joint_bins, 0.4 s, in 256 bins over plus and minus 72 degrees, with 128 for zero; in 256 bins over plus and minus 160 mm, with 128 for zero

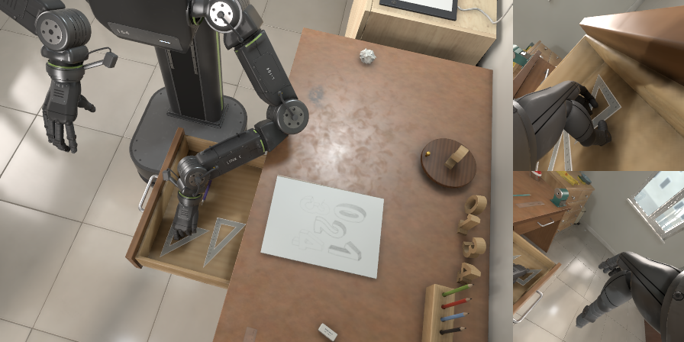R joints 141 15 -114 105 -82 67 -94, 473 19 402, 0 0 -100, 100 0 0, 81, tips 13 -10 103, 18 89 104, 3 90 105, -11 90 102, -24 88 86. L joints 28 45 -53 105 19 -64 54, 510 202 3, 0 0 -100, -100 0 0, 15, tips 14 -20 91, 14 -59 91, 5 -36 62, -8 -33 56, -18 -32 50. Torso joints 575. Camera 817 455 1142, -42 -8 -90, -26 97 4

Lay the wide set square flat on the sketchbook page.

128 128 128 128 128 128 128 255 128 128 128 128 128 128 128 128 128 128 128 128 128 128 128 128 127 128 127 127 129 128 45 128 127 128 128 129 128 128 128 128 128 128 128 128 128 128 128
